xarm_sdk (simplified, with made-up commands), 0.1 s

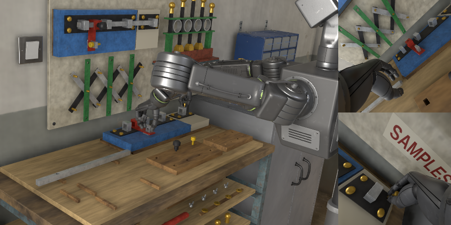R 734 -246 78, -5 5 -100, 100 1 -5, 0, tips 14 31 104, 20 42 105, 5 45 105, -9 36 49, -18 34 44. L 541 209 136, 0 -1 -100, -100 0 0, 27, tips 13 -20 104, 20 -59 105, 6 -59 105, -8 -33 55, -18 -33 50. Base. Camera -391 1265 636, 60 -74 -30, -76 -64 9
right.set_servo_cartesian([733.9, -246.5, 77.8, -177.2, -3.1, 90.3])
right.set_gripper_position(0)
right.move_thumb(13.7, 31.4, 103.9)
right.move_index(19.9, 41.6, 105.1)
right.move_middle(5.1, 45.3, 105.1)
right.move_ring(-8.5, 35.7, 48.5)
right.move_little(-17.8, 34.1, 44.2)
left.set_servo_cartesian([541.4, 209.1, 136.1, -179.8, -0.4, -90.0])
left.set_gripper_position(280)
left.move_thumb(12.7, -19.7, 104.3)
left.move_index(20.3, -58.9, 105.5)
left.move_middle(5.6, -58.9, 104.9)
left.move_ring(-8.4, -33.5, 55.1)
left.move_little(-18.3, -32.9, 49.9)
base.move(0.0, 0.0, 0.0)

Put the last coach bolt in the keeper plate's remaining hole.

right.set_servo_cartesian([732.9, -245.6, 77.8, -178.3, -0.5, 90.4])
right.move_thumb(13.5, 36.3, 102.2)
right.move_index(19.6, 40.5, 104.7)
right.move_middle(4.9, 41.8, 103.6)
right.move_ring(-8.6, 35.8, 48.1)
right.move_little(-17.4, 34.1, 44.3)
left.set_servo_cartesian([541.5, 209.2, 136.1, -179.9, -0.5, -90.0])
left.set_gripper_position(283)
left.move_thumb(12.6, -19.8, 104.2)
left.move_ring(-8.5, -33.5, 55.2)
left.move_little(-18.1, -32.9, 49.9)
